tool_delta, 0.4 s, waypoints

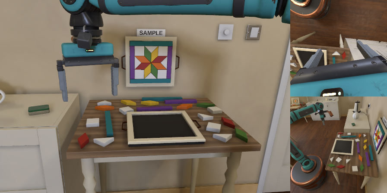R -132 162 512, 0 100 0, -91 0 -41, 110. Base. Camera 424, 0 31 95, 100 -1 0

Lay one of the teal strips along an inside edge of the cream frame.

R502500499 B512500500
